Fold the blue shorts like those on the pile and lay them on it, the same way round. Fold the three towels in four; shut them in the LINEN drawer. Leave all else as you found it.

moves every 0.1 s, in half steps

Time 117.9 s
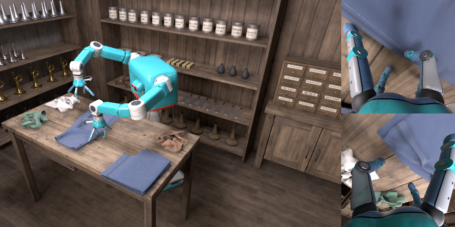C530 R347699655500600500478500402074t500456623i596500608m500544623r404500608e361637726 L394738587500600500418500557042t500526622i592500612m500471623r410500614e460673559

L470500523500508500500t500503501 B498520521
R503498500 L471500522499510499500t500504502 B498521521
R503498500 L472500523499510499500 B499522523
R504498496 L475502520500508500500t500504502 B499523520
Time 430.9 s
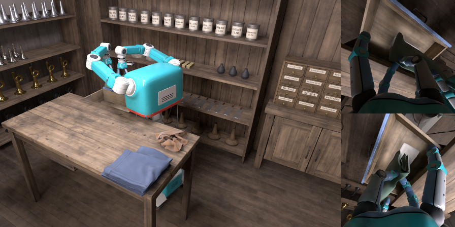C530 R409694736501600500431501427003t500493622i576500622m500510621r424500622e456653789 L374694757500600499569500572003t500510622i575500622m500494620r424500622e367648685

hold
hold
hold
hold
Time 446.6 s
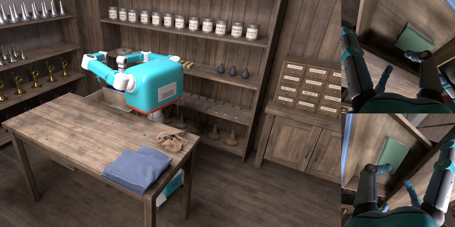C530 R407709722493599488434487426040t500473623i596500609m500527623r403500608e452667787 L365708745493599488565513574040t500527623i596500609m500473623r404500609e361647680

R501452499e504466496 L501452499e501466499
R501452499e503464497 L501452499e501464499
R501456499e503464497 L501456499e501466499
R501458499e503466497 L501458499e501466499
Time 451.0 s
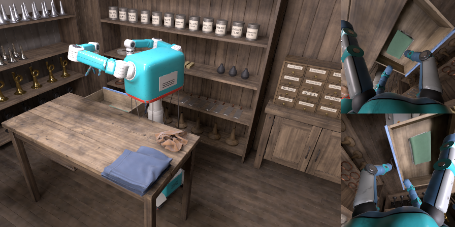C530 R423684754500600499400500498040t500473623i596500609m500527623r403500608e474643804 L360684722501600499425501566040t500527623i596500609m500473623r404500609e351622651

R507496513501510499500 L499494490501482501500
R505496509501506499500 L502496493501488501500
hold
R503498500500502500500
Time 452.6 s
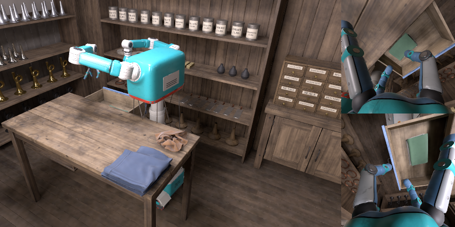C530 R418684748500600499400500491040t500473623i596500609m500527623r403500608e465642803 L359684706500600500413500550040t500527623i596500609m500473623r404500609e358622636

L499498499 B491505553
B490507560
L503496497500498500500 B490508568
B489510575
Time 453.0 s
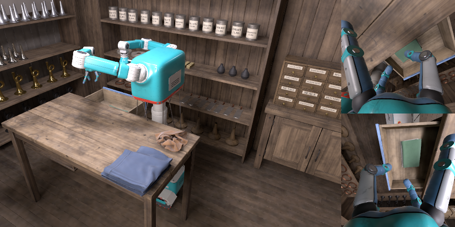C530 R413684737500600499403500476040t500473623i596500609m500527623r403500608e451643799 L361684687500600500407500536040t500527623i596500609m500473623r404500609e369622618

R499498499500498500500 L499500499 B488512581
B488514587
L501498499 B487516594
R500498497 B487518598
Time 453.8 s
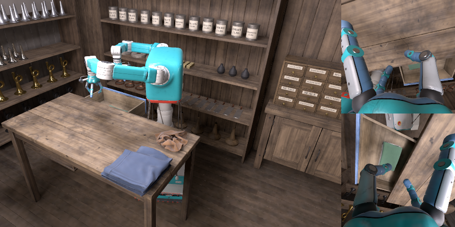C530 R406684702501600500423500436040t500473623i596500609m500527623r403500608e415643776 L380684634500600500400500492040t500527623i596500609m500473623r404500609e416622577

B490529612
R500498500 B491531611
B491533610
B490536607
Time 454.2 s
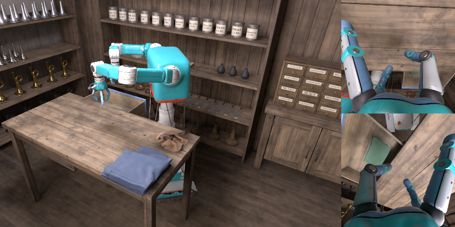C530 R407684681501600500441500419040t500473623i596500609m500527623r403500608e397643755 L399684609500600500405500468040t500527623i596500609m500473623r404500609e448622562

B490538604
L501496501 B490541603
B491543599
B491545596
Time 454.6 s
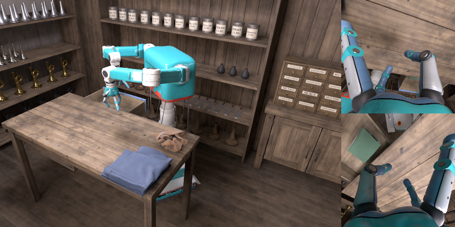C530 R412684662501600500462500407040t500473623i596500609m500527623r403500608e385643732 L421684591500600500416500446040t500527623i596500609m500473623r404500609e480622557

B491548587
B491550578
B491552579
L500498497 B492554572
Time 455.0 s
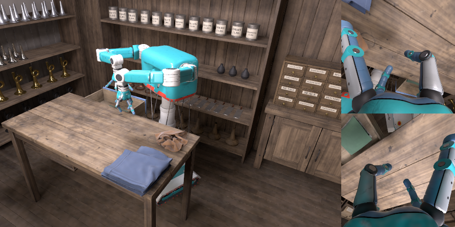C530 R418684649501600500480500402040t500473623i596500609m500527623r403500608e379643711 L440684580500600500427500432040t500527623i596500609m500473623r404500609e506622558

B492557562
B493559548
B494561538
L500496503 B494562536
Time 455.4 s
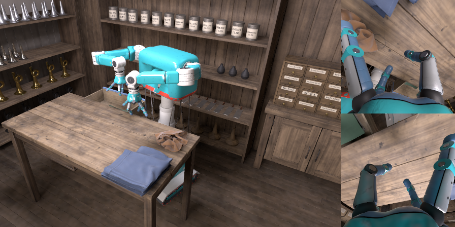C530 R424684638501600500495500400040t500473623i596500609m500527623r403500608e376643693 L456684573500600500438500421040t500527623i596500609m500473623r404500609e525622562

B495565518
R496498501500502500500 L496500501500502500500 B495566508
R498496507 B495566508
B496566510
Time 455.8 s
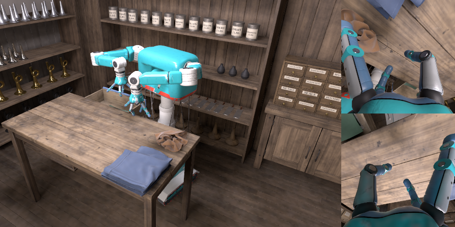C530 R425684636501600500497500400040t500473623i596500609m500527623r403500608e375642689 L459684572500600500440500420040t500527623i596500609m500473623r404500609e529622563

B497567513
B499568507
B501569509
B502570519
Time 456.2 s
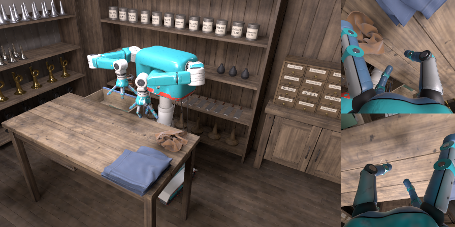C530 R428684627501600500508500400040t500473623i596500609m500527623r403500608e374642675 L468684567500600500449500414040t500527623i596500609m500473623r404500609e540622565

B502572528
B504573537
L500498500 B505575545
R500500497 L501498499 B506577551
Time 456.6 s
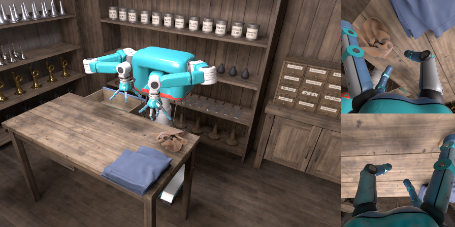C530 R436684611501600500526500403040t500473623i596500609m500527623r403500608e374642651 L487684560500600500465500406040t500527623i596500609m500473623r404500609e556622570

B508579555
R503498500 B509582554
B511584554
B513587553
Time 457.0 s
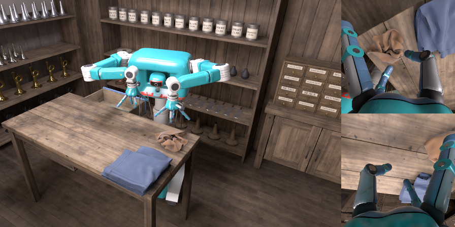C530 R451684595501600500547500412040t500473623i596500609m500527623r403500608e380643619 L511684556500600500487500401040t500527623i596500609m500473623r404500609e576622582

B516589550
B517591547
B517593541
B515594532
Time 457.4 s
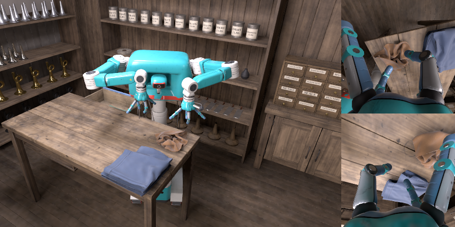C530 R465684581500600501563500423040t500473623i596500609m500527623r403500608e392643591 L532684555500600500507500400040t500527623i596500609m500473623r404500609e591622594

B514596521
B512598511
B509599502
R498496504 B507600490
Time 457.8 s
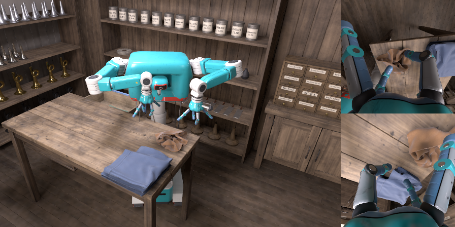C530 R473685574500600501570500429040t500473623i596500609m500527623r403500608e400643576 L542684555500600500516500401040t500527623i596500609m500473623r404500609e598622600

L498496504
hold
hold
hold
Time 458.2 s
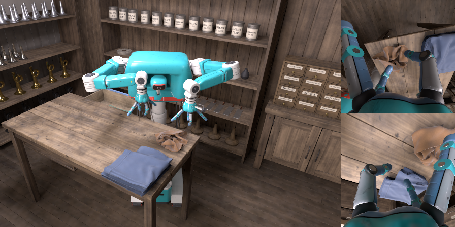C530 R465684577501600501564500423040t500473623i596500609m500527623r403500608e394642583 L532684552500600500508500400040t500527623i596500609m500473623r404500609e593622592

hold
hold
L503498500
hold
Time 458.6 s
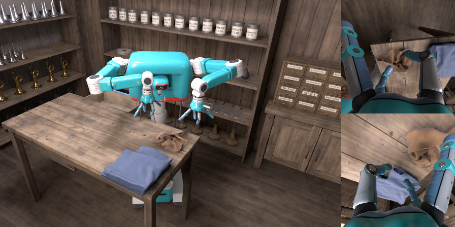C530 R473684574500600501570500429040t500473623i596500609m500527623r403500608e401642575 L543685554500600500516500401040t500527623i596500609m500473623r404500609e598622601

L493496501
L498494507 B500500500
R501496504 L501496507
R519500494500494500500 L528502501500494500500
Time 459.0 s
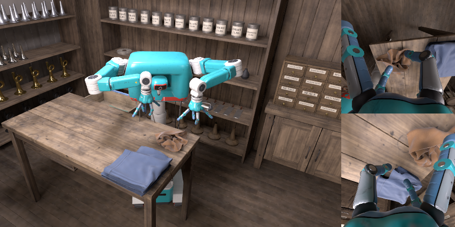C530 R474685574501600501570500429040t500473623i596500609m500527623r403500608e401642575 L543684554500600500516500401040t500527623i596500609m500473623r404500609e598622599

R519498496 L521502511
R491494508499500499500 L488492508
R481496504500504500500 L480494497500502500500
R492500500500504500500 L490500490500504500500 B497498500
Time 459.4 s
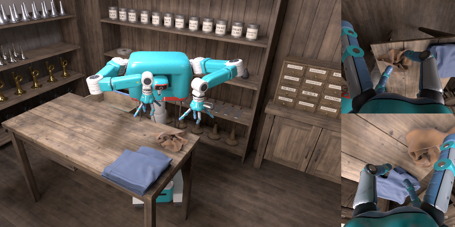C530 R473684574500600501571500429040t500473623i596500609m500527623r403500608e402642575 L543684555500600500517500401040t500527623i596500609m500473623r404500609e600622601

B485498500
B470498500
B457498502
B449498502
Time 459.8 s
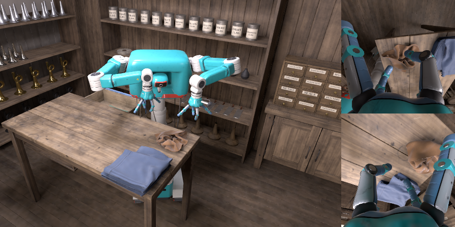C530 R472684590501600500570500429040t500473623i596500609m500527623r403500608e400643587 L542684570500600499516499401040t500527623i596500609m500473623r404500609e598622613

B448498502
B451498502
R500498500 B460498501
B474498500
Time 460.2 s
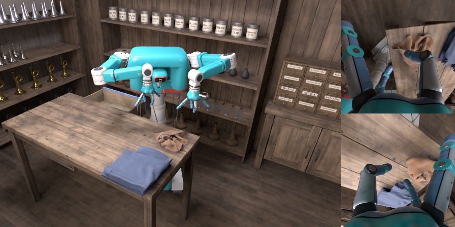C530 R471684609501600500571500429040t500473623i596500609m500527623r403500608e399643606 L541684590500600499517499401040t500527623i596500609m500473623r404500609e597622633

hold
hold
hold
hold
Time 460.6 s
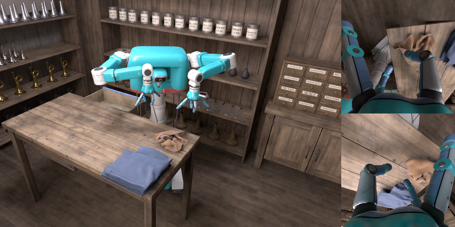C530 R471685609501600501571500429040t500473623i596500609m500527623r403500608e399643609 L541685590500600500517500401040t500527623i596500609m500473623r404500609e596622636

hold
hold
hold
hold
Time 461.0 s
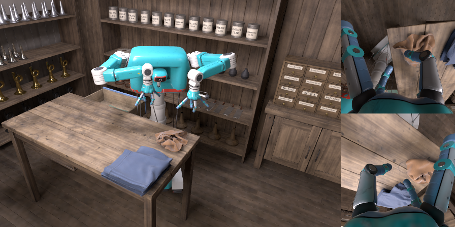C530 R471684609501600500571500429040t500473623i596500609m500527623r403500608e399643609 L541684590500600500517500401040t500527623i596500609m500473623r404500609e596622636

hold
L500496503
L500498503 B500500500
L498502504499496501500
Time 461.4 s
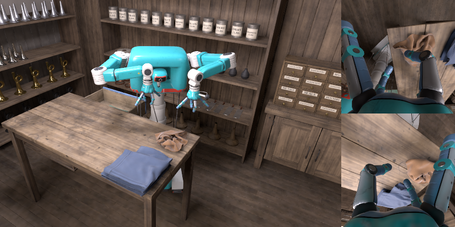C530 R471684609501600500571500429040t500473623i596500609m500527623r403500608e399643609 L541684590500600499517499401040t500527623i596500609m500473623r404500609e596622636

L498504507496490504500
L500508511493486507500
L498512516491482508500
L499516517490478510500
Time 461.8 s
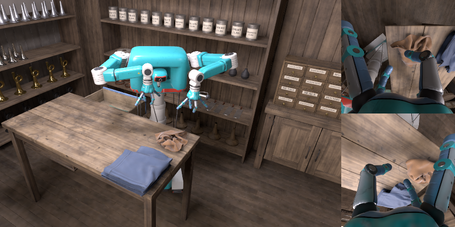C530 R471684609501600500571500429040t500473623i596500609m500527623r403500608e399643609 L540687592495600494529495404040t500527623i596500609m500473623r404500609e600623638

L498518518488476511500
L499518520488474511500
L498518521488474511500
L498518518488474511500
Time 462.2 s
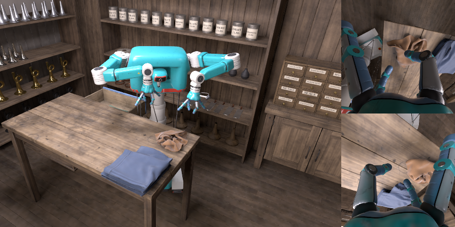C530 R471684609501600500571500429040t500473623i596500609m500527623r403500608e399643609 L540692596489598483547490412040t500527623i596500609m500473623r404500609e605625643

L498520518488474511500
L498520518488474511500
L498518518488474511500
L497518520488474511500
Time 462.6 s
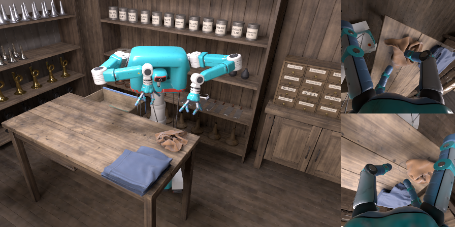C530 R471684609501600500571500429040t500473623i596500609m500527623r403500608e399643609 L539696599486595473564488424040t500527623i596500609m500473623r404500609e609627646

L497520520487474512500
L498520518487474512500
L498518518488474511500e510516507
L497518517488474511500e507520504
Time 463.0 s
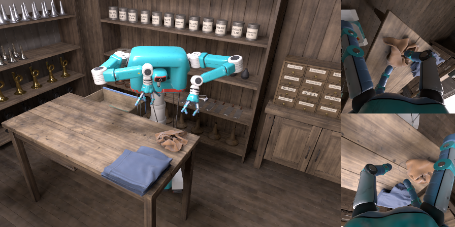C530 R471684609501600500571500429040t500473623i596500609m500527623r403500608e399643609 L539701602484591461579488440040t500527623i596500609m500473623r404500609e612631648

L495518518488474511500e508524503
L498518518488474511500
L498520518488474511500
L497522520488474511500
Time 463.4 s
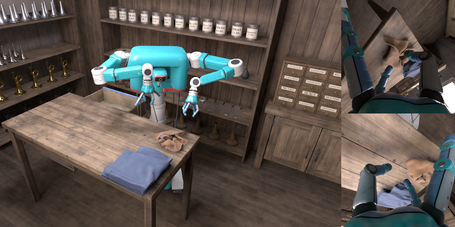C530 R471684609501600500571500429040t500473623i596500609m500527623r403500608e399642609 L538706606485586450590490457040t500527623i596500609m500473623r404500609e613637649

L497522520488474511500e506556503
L497528517488476511500e503572506
L500538514490478510500e502584511
L501548504493484507500e501588518
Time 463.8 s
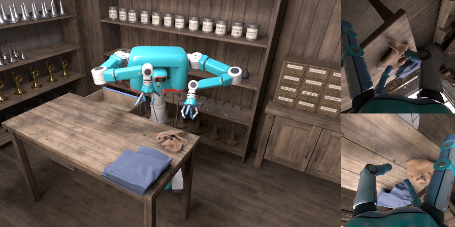C530 R471684609501600500571500429040t500473623i596500609m500527623r403500608e399643609 L538713609488581442596495474040t500527623i596500609m500473623r404500609e614652650

L504556499e499586525
L503554497497498500500e499572525
L503546497e498556521
L503534497e498540518
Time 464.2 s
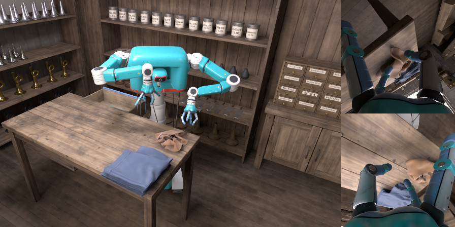C530 R471684609501600500571500429040t500473623i596500609m500527623r403500608e399643609 L538724607489580440597495476040t500527623i596500609m500473623r404500609e614667655

L501522499e498528513
Le498514507
hold
hold
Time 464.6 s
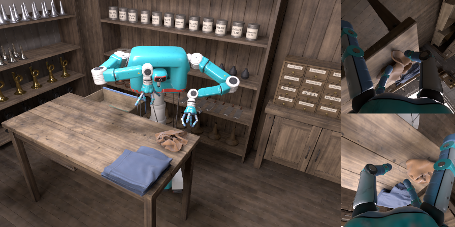C530 R471684609501600500571500429040t500473623i596500609m500527623r403500608e399642609 L538726607489579440597495476040t500527623i596500609m500473623r404500609e614671657

hold
L496502498499502496500
L489506497498504489500e482522490
L482510492498504483500e469538485
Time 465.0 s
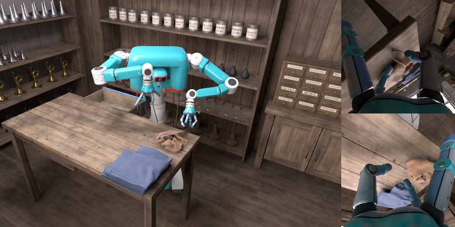C530 R471684609501600500571500429040t500473623i596500609m500527623r403500608e399642609 L537728606492579440596490474040t500527623i596500609m500473623r404500609e612673656

L480514491496506479500
L481516488495506480500
L485518487496504484500
L491520484498504489500e477504478
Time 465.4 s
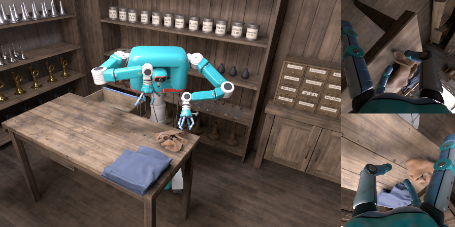C530 R471684609501600500571500429040t500473623i596500609m500527623r403500608e399643609 L534732603500578438593476471040t500527623i596500609m500473623r404500609e604679651

L495520483e485488475
L498516486e489486480
L500510492e493490490
L500504497500500500500
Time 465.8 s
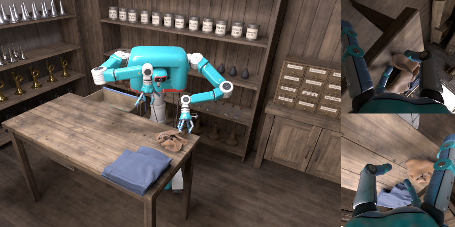C530 R471684609501600500571500429040t500473623i596500609m500527623r403500608e399643609 L533735600501578438592475470040t500527623i596500609m500473623r404500609e602677647

hold
hold
hold
Lt500496500m500504500
Lm500505500
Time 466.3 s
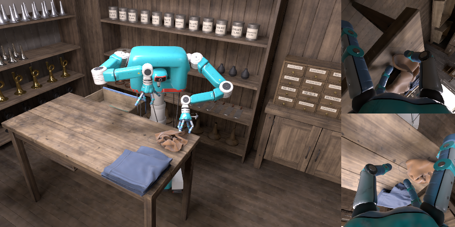C530 R471684609501600500571500429040t500473623i596500609m500527623r403500608e399642609 L533736600501578438592475470037t500525623i596500609m500475623r404500609e602676647

Lt500495500
Lt500495500m500505500
Lt500496500m500505500
Lt500495500m500505500
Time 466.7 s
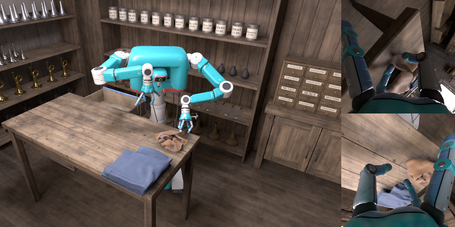C530 R471684609501600500571500429040t500473623i596500609m500527623r403500608e399642609 L533736600501578438592475470026t500520623i596500609m500480623r404500609e602676647

Lt500495500m500505500
Lm500505500
Lt500495500m500505500
Lt500495500m500505500
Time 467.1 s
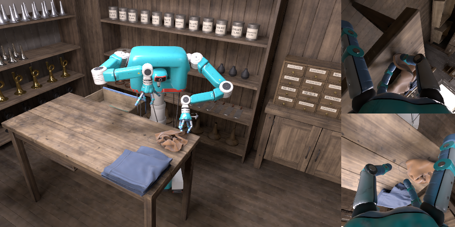C530 R471684609501600500571500429040t500473623i596500609m500527623r403500608e399642609 L533736600501578438592475470015t500514623i596500609m500485623r404500609e602676647

Lt500495500m500505500
Lt500495500m500506500
Lt500495500m500506500
Lt500495500m500506500
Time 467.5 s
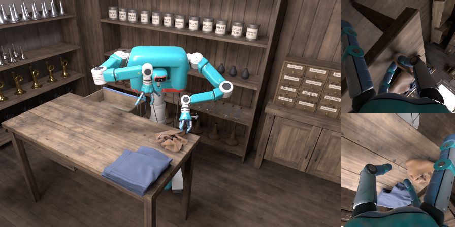C530 R471684609501600500571500429040t500473623i596500609m500527623r403500608e399642609 L533736600501578438592475470004t500508623i596500609m500491624r404500609e602676647

Lt500495500m500506499
Lt500495500m500508501
Lt500493499m500509500
Lt500492498m500510499
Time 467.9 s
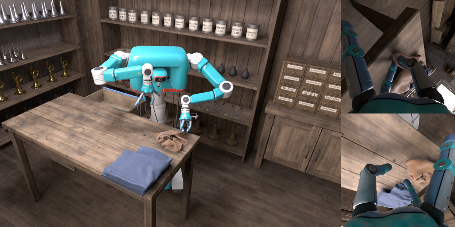C530 R471684609501600500571500429040t500473623i596500609m500527623r403500608e399642609 L533736600501578438592475470001t500507626i596500609m500492628r404500609e602676647

Lt500491495m500515494
Lt500480487i498500502m500532481r502500502
Lt500472478i495500504m500545465r505500504
Lt500469475i494500505m500547460r507500505
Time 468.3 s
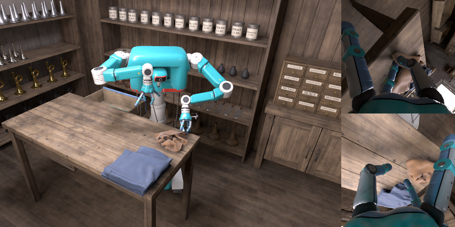C530 R471684609501600500571500429040t500473623i596500609m500527623r403500608e399642609 L533736600501578438592475470000t500506625i593500611m500495627r407500611e602676647

Li495500504r506500505
Lt500470476i495500504r505500504
Li495500504r506500504
Li494500504
